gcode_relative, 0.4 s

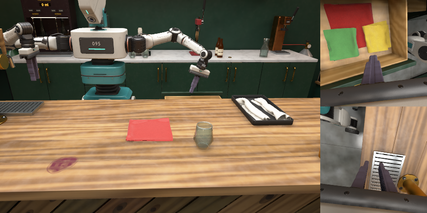R 336 -305 1081, 0 0 -100, 100 7 0, 30. L 51 593 914, 3 -31 -95, 7 -95 31, 0. Base. Camera 1569 420 1463, -91 -2 -40, -3 100 1

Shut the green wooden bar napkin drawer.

T2 G91 G1 X-0.5 Y2.5 Z2.7 A0.0 B0.0 C0.0 S0.5
